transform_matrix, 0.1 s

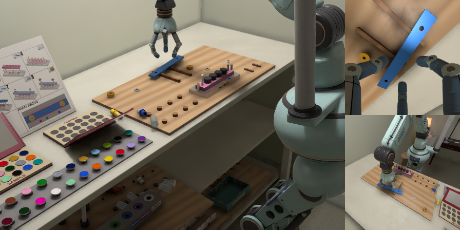R 595 -12 86, 0 0 -100, 98 18 0, 57, tips 0 -37 147, 32 18 146, -32 18 146. Base. Camera -527 1275 779, 56 -66 -50, -77 -64 -1
matrix: -0.179 0.984 -0.002 0.595 0.984 0.179 -0.001 -0.012 -0.001 -0.002 -1.000 0.086; gripper: 0.057; thumb: 0.000 -0.037 0.147; index: 0.032 0.018 0.146; middle: -0.032 0.018 0.146
base: 0.000 0.000 0.000

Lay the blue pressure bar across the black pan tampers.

matrix: -0.153 0.988 0.005 0.600 0.988 0.153 -0.007 -0.011 -0.008 0.003 -1.000 0.081; gripper: 0.058
